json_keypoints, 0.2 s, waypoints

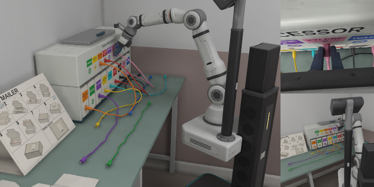R 688 168 242, 45 26 -86, 50 -87 0, 14. Base. Camera -762 1444 713, 65 -67 -35, -71 -70 0
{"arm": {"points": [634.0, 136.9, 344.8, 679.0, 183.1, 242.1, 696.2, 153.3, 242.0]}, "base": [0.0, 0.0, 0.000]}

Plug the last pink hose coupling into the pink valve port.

{"arm": {"points": [634.0, 137.1, 345.8, 675.9, 187.9, 242.9, 698.6, 148.1, 242.7]}, "base": [-0.7, 0.0, 0.000]}
